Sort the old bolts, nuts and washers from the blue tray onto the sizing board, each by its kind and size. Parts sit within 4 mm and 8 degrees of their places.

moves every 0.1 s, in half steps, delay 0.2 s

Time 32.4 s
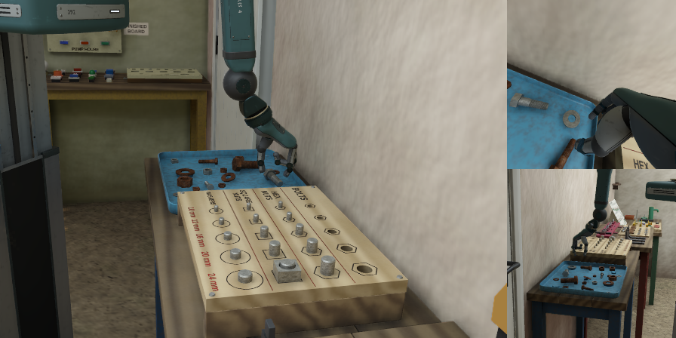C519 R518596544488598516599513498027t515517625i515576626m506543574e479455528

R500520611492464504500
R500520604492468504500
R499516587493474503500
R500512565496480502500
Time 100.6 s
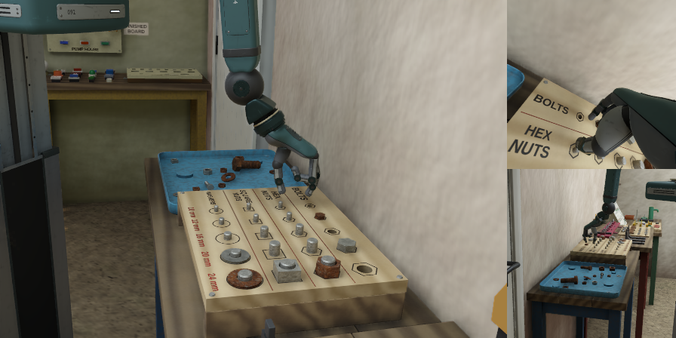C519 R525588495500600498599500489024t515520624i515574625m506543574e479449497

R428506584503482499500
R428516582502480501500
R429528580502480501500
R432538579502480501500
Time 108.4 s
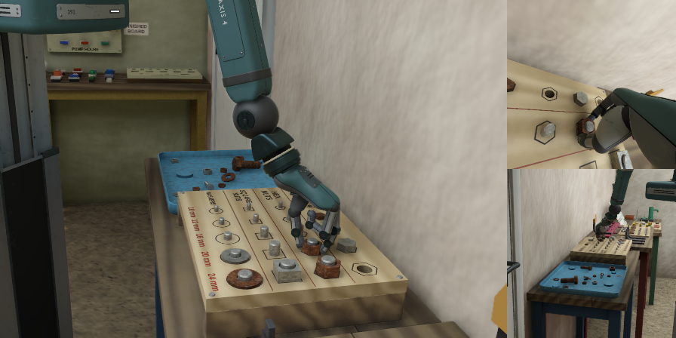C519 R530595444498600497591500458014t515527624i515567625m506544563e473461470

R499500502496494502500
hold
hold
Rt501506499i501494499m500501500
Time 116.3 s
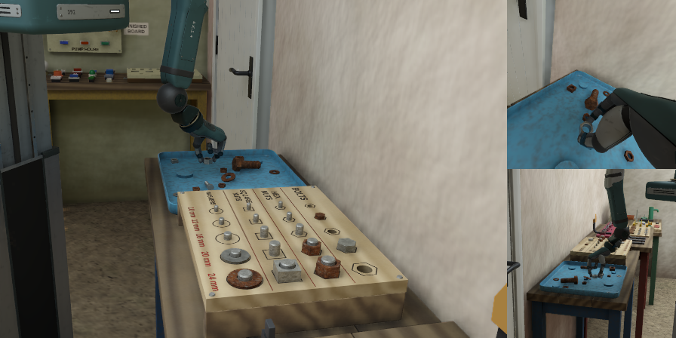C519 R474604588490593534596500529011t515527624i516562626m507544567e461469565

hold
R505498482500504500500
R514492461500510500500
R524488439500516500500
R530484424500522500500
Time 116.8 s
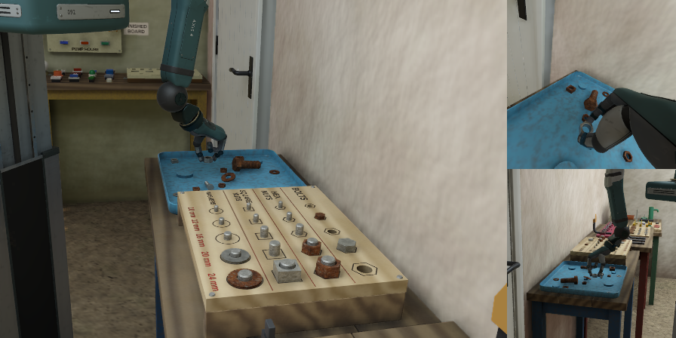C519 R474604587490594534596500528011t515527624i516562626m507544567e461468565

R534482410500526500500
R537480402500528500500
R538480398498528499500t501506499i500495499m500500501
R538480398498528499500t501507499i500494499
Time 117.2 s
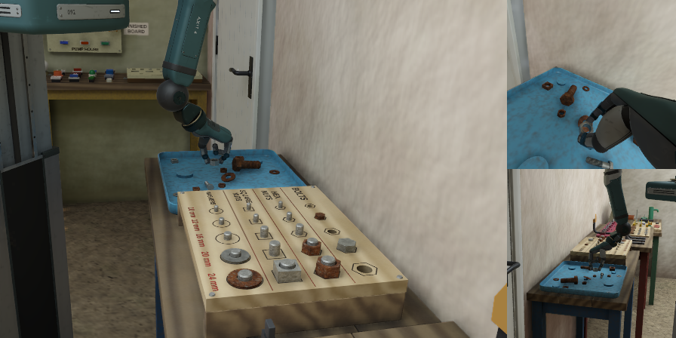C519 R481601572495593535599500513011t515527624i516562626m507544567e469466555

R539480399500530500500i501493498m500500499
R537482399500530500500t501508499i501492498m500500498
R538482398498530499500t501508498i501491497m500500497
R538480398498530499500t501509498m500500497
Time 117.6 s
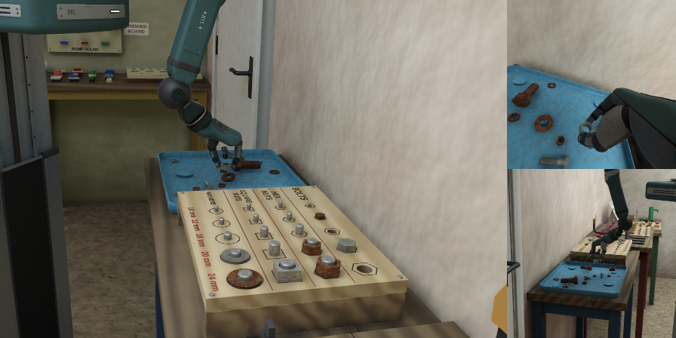C519 R489596551503593535600500492010t515528625i515563626m507544568e477462538

R538480398498528499500i501492498m500501498
R538480398498528499500
R538480398498528499500m500501499
R538482398500528500500t501508498i501492498
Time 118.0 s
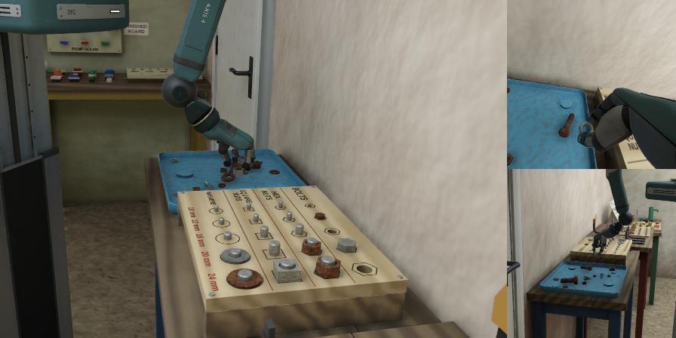C519 R498592530511594534596500470010t516528625i515562625m507544564e481458520

R537482399500526500500t501507498i501493498
R537484399498524499500t501508498i501492498m500499501
R538488398498522499500t501507498i501493498
R539490396499522502500i501492498
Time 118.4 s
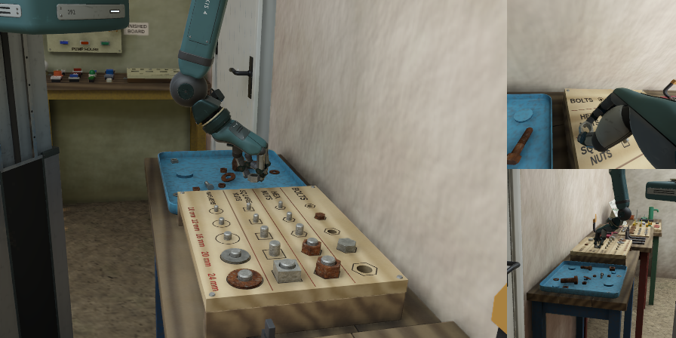C519 R506588509517593531588500452011t516528625i515563626m507545563e481453503

R536492396500522500500i501493498
R536494396498520499500i501492498
R536498396498518499500t500508498
R537500399500518500500t500509498i501491497m500501499
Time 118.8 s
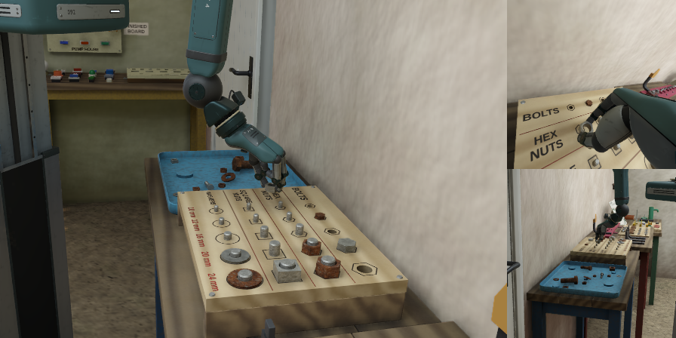C519 R515586488522594527578500438010t516528624i515562626m507544564e478450489

R533500409500516500500
R527502421498512499500t501509498
R517510446498508499500
R509520470t501508498i501493498
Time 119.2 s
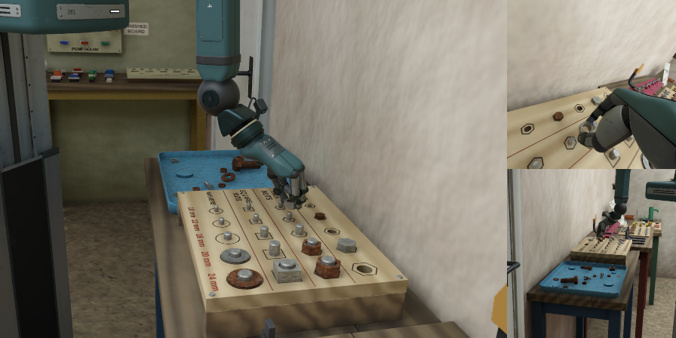C519 R523586468525594524570499428010t516528624i515562625m507545564e475451478

R503514485500502500500t501507499
Rt500505499i500495499m500499501
R498500499i501495499m499499503
hold
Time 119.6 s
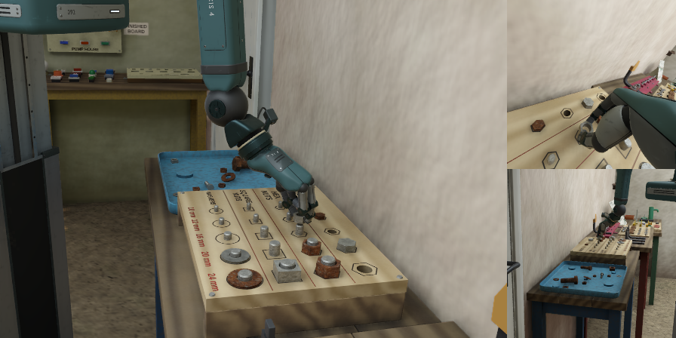C519 R526589460527594522567499425011t516528624i515562625m507545564e474455475

R500502500m500500503
R498510499
R497518501
R500524500
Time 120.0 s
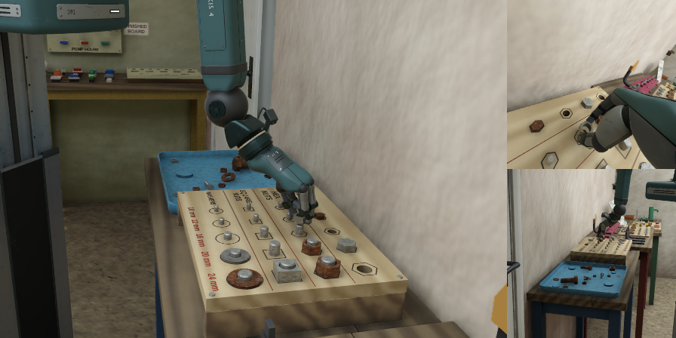C519 R526589460527594522566499425010t516528624i516563626m506544566e474455474

R500526500499498502500
R500520500495492504500
R502508501490486508500
R503502502487480513500
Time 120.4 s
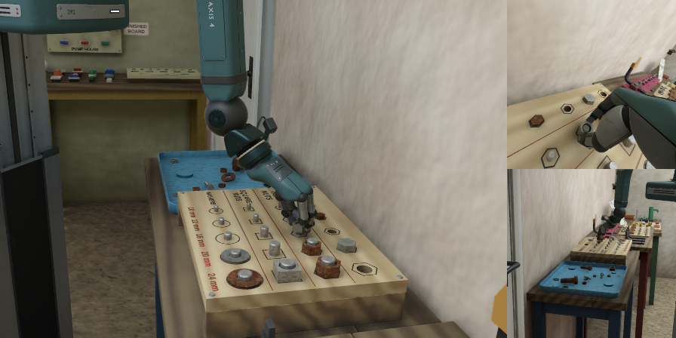C519 R526594460526594522567499426011t516528624i516563626m507544567e475459474

R505498503484474516500
R505498503483470515500
R505498503481470514500
R503498502479468513500
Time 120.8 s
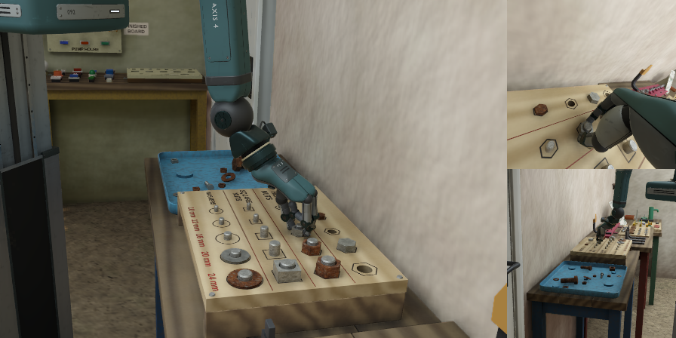C519 R526595460515597517577499436011t516528624i516563626m507544567e475459475

R502500504481468511500
R502502504481470511500
R502502504482472509500
R502500504487478505500
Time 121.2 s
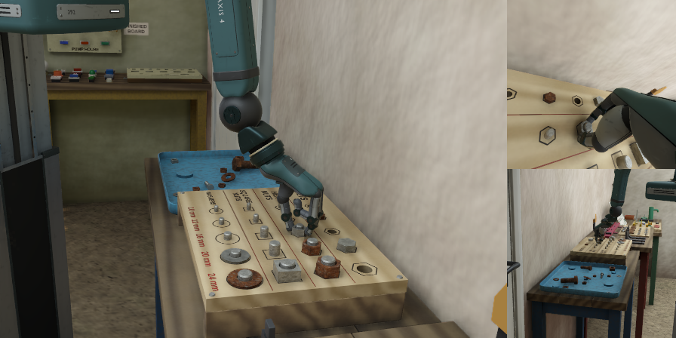C519 R526595460504600504590498456011t516528624i516563626m507544567e475458476

R501502503491486503500
R499502502494492501500
hold
R500502500
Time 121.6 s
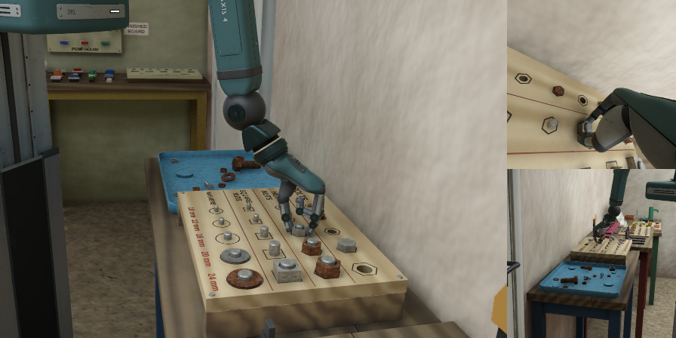C519 R527595460499600493596499471011t516528624i516563626m507544567e476458477

Ri501493498
Ri500495498
Rt500502500i500498500
Rt500499500i500501500
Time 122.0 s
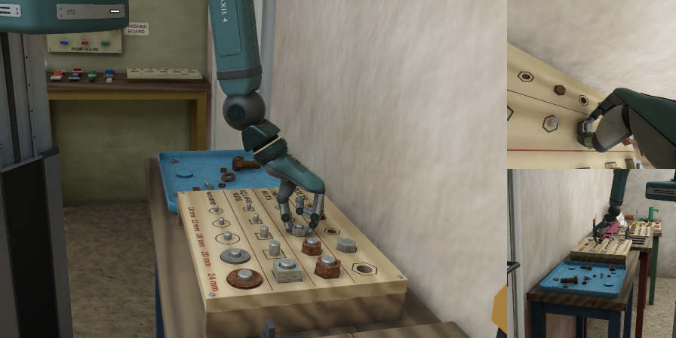C519 R526595461499600492596499473010t516528624i516563626m507544567e476458477

Rt500497500i500503500
Rt500494500i500505500
Rt500493500i500508500m500500502
Rt500493500i500508500
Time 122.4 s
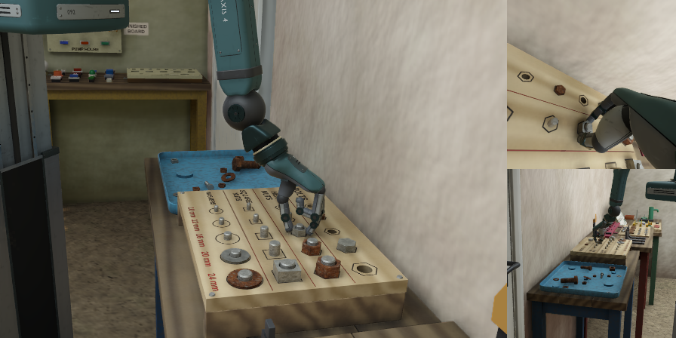C519 R527595461499600492596499473013t516527624i515565626m507544568e476458477

Rt500494500
Ri500503499m499499505
Rt500499500i500500499
Rt500506500i500494499m500500503
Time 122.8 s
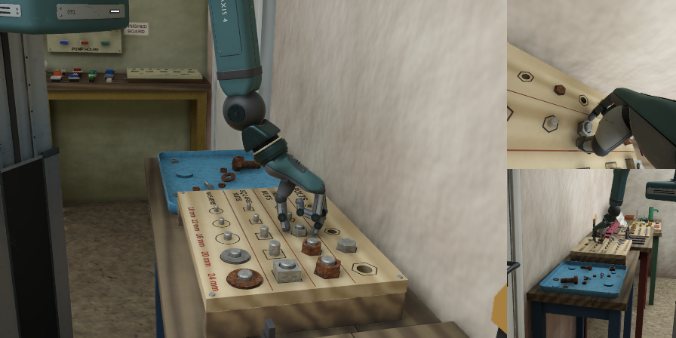C519 R526595461499600493596499473023t515521624i515573626m507544570e476458477

Rt501510499i501490499m500500498
Rt501512498i501489498m500500497
Rm500500497
Rt499494501i499506501m500500502
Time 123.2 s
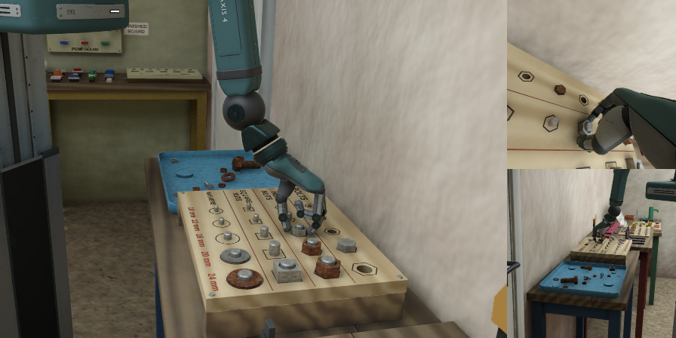C519 R526595461499600493596499472013t516526624i516566624m506543572e476458477

Rt499493502i499508502m500500502
R500490500t499490502i499509502m500500502
R499474502t499492501i499503501m500500502
R498468513500498500500t500497500
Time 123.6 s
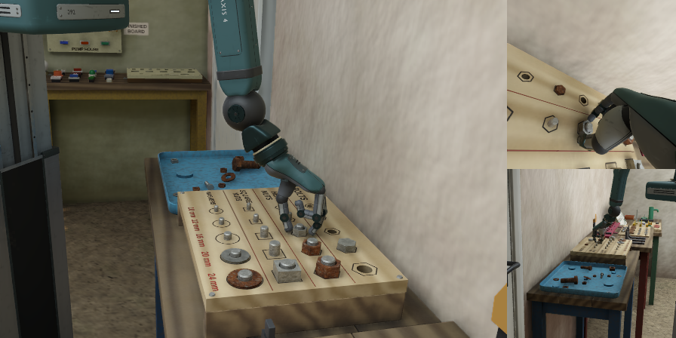C519 R526595461499600493596499472017t515524624i515571625m506543572e476458477

R495474533503496499500t500501500i500499500
R488486557504496498500t500503500
R486494578504492498500
R482498594506490499500
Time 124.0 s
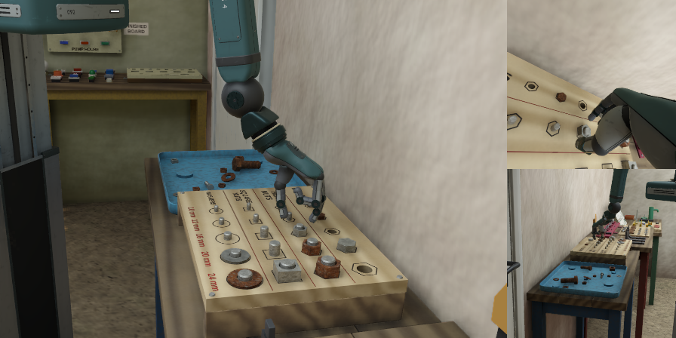C519 R526589465500600493597498474023t515520625i515573626m506543574e476452479

R481500603507490497500
R480500607507488497500
R481502610508486498500
R482504609508486498500
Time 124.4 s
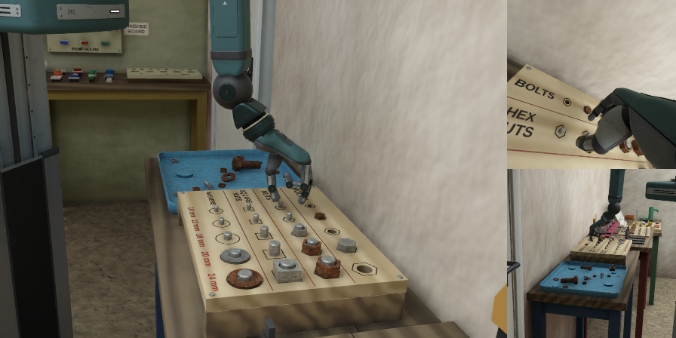C519 R521589485502600498598497481021t515522625i515573626m506543574e478450489

R482504609508486498500
R479506609507484500500
R479506609507484500500
R481508610508484498500
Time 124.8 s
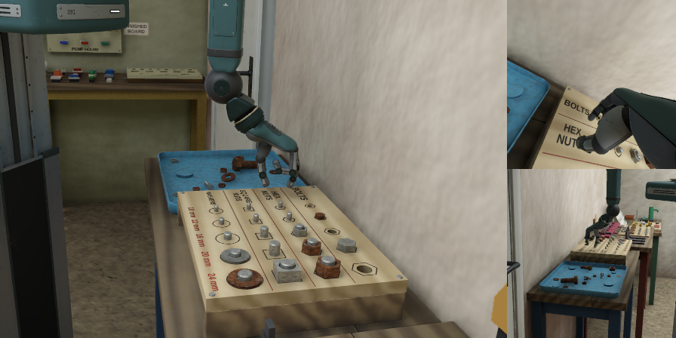C519 R517590508503600503600497492021t515522625i515573626m506543574e480450503

R481510610508484498500
R482510609509484501500
R482510609509484501500
R479510609509484501500
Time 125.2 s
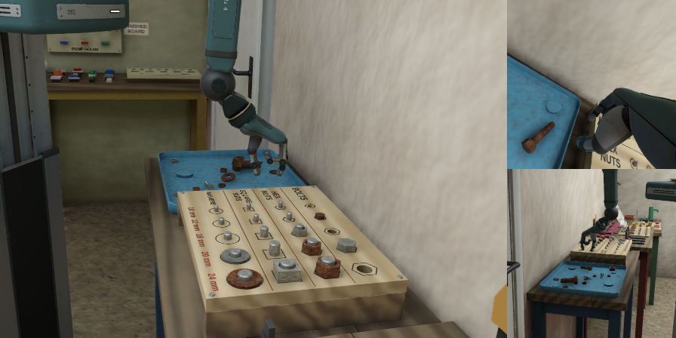C519 R513592530503600509600497503021t515522625i515573626m506543574e480452518

R479512609507484500500
R480512607507484500500
R480510607508484503500
R479510609508484503500
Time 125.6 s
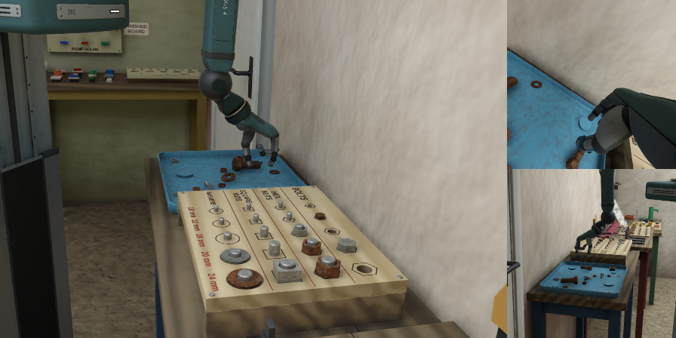C519 R509594553501599515599497515021t515522625i515573626m506543574e477455534

R479510609508486503500
R480510607508486503500
R480510607508486503500
R480510607508488503500
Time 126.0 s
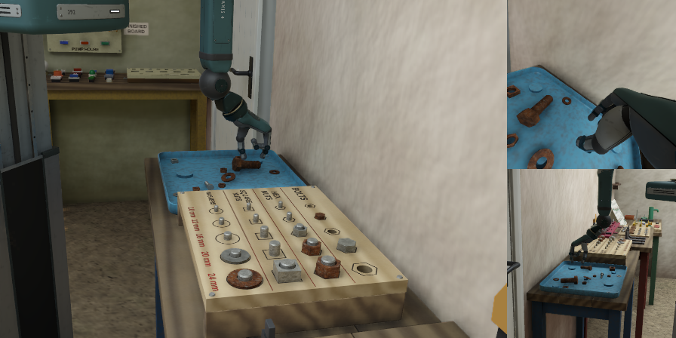C519 R504596576497598519597498526021t515522625i515573626m506543574e472458548

R480512607508488503500
R480512607507488504500
R479510606507490504500
R480512598507492504500
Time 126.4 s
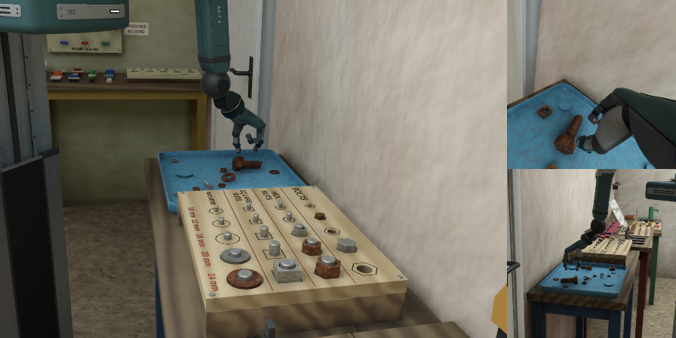C519 R500599598492597523594499535021t515522625i515573626m506543574e465462560

R483518583506494502500
R490526558504496501500
R493534532502498501500
R497530512
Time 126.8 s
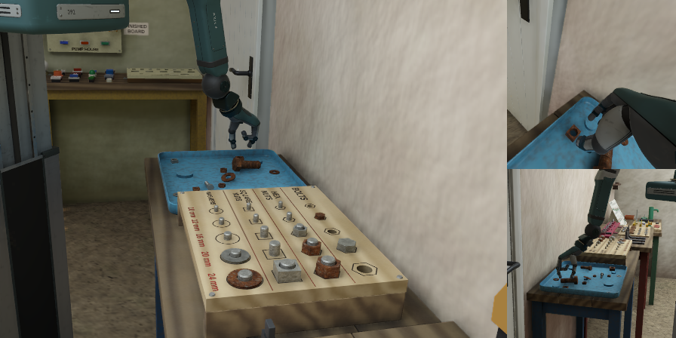C519 R496602618488596527592500540021t515522625i515573626m506543574e458468568

R498516503
hold
hold
R499512497
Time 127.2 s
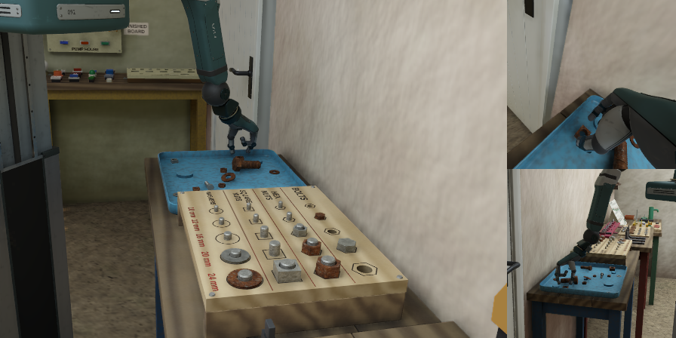C519 R496607620487595527591501541021t515522625i515573626m506543574e457475570

R501524498
R501528498
R500522500
R498514499
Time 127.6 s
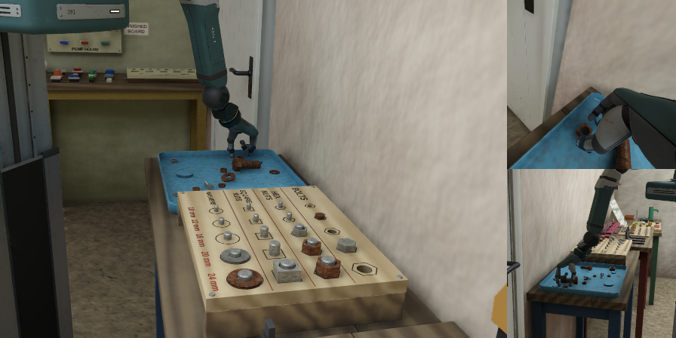C519 R496611620487595527591501541021t515522625i515573626m506543574e457478569

hold
hold
Rt500506500i500493500
hold
Rt500507499i500493499
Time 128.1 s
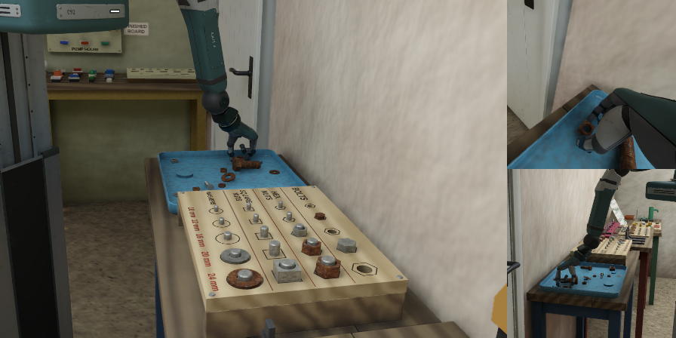C519 R496613620487595527591500541020t515522625i515573626m506543574e456481569

Rt500506499i500492499
Rt500506500
Rt500502499i501498499
Rt500506498i501495498m500500498
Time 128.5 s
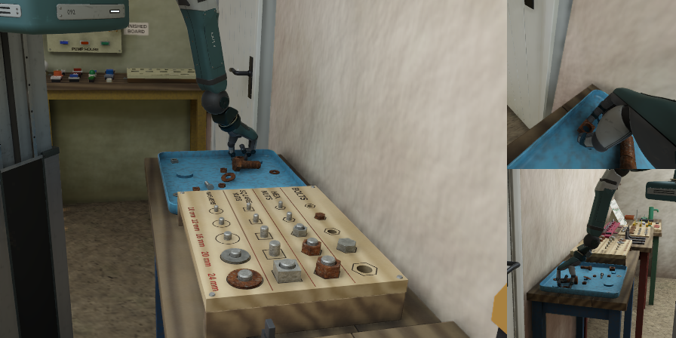C519 R496613620487595527591501541011t515528625i515565625m506543574e456481569

Rt500508498i501493498m500500497
R500496500t500508498m500500497
R501488498501500498500m500500497
R500478500t501506499m500500497
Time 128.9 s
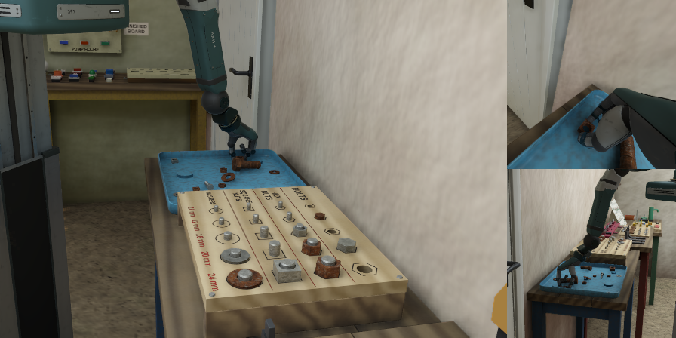C519 R496613620487595527591501541010t516528624i515564625m506543573e456481569

R500468500t501503499i501496499m500500497
R500466500m500500497
R500468500i500497499
R500476500
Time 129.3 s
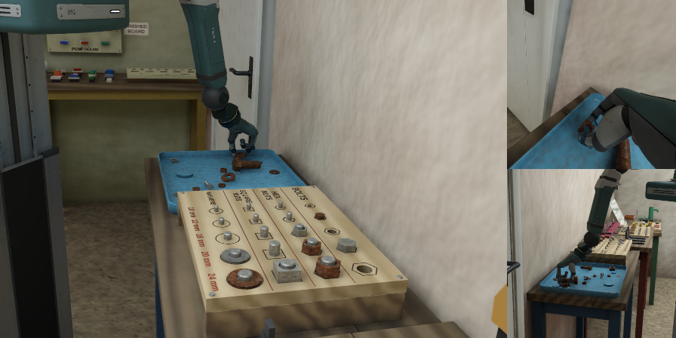C519 R496609620488595528591500541010t515529624i515564625m506543569e457477569

hold
hold
hold
R501492481500502500500
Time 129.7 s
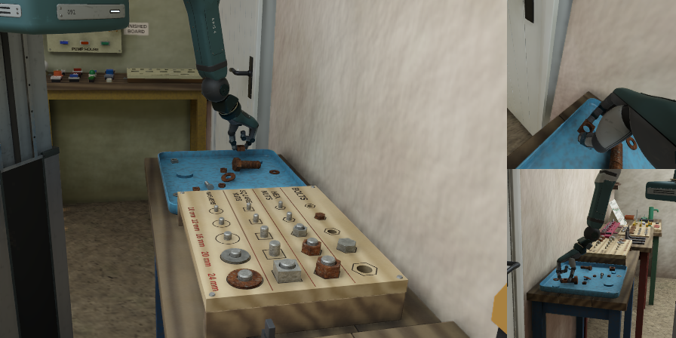C519 R496604620488595528591500541010t515528624i515565625m507543567e457472570

R502484461500506500500
R504476437500510500500m500500501
R505470417499512502500
R506466405499514502500
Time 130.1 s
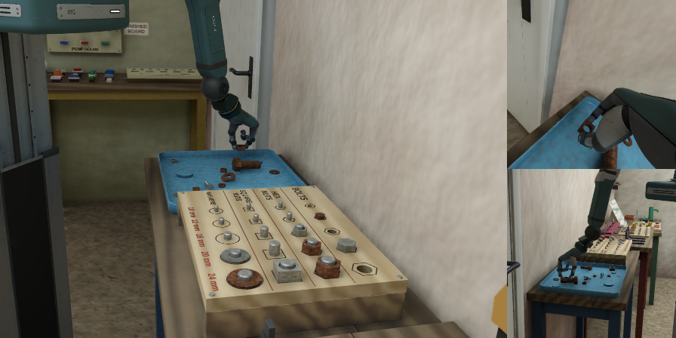C519 R496602616489595528592500539010t515528624i515565625m507543567e458469568

R508464399500516500500
R508464395500518500500t501505499i501495499
R508464395497518501500i501494499m500501499
R507468394497520501500t500506499i501493499m500501498
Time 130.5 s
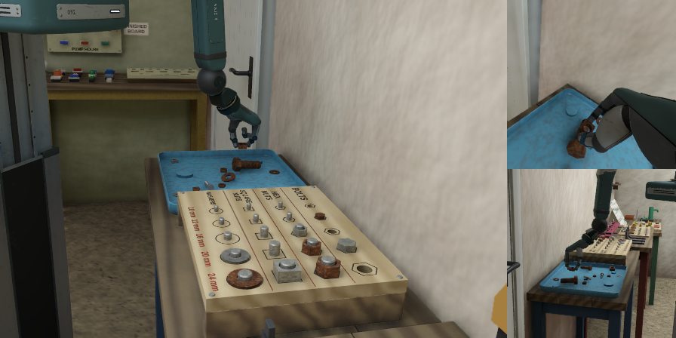C519 R498595597491595529596500529010t515528624i515565625m507543568e464459561

R508474392499522502500t501507498i501493498
R509478390499522502500i501493498m500500497
R509482390498522499500t501508499i501492498
R507488389498524499500m500501498
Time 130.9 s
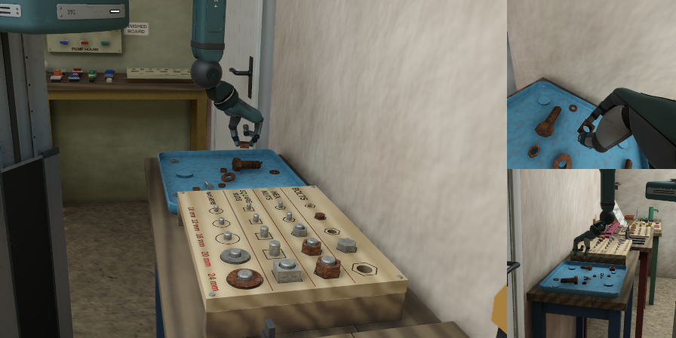C519 R499588575495596529599501515010t515529624i515564625m507544566e470451550

R508494387499526502500
R510498386499528502500
R508500387497528501500
R508500387498526499500
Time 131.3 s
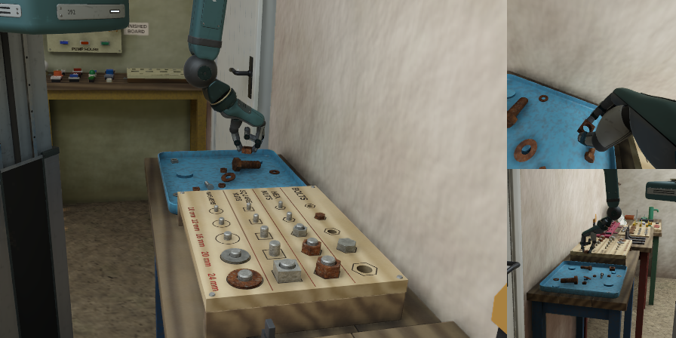C519 R501586552500596529600501497010t515529625i515564625m507545563e475448535

R507500386497528501500
R508500385499528502500
R508500385499528502500
R507500386498528499500
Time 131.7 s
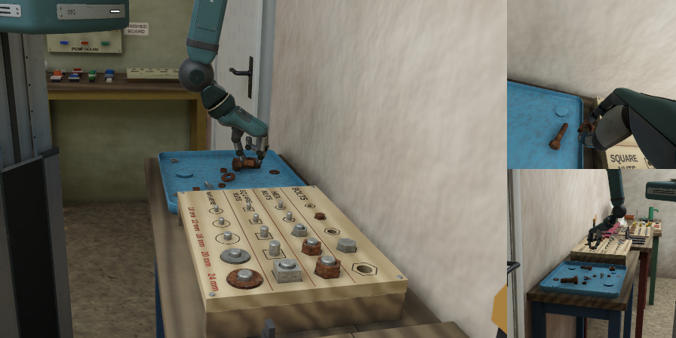C519 R503586529506596527597501477010t515529625i515564625m507545563e479448518

R507500386498528499500
R507500386499528502500
R507498386499528502500
R507498386497526501500
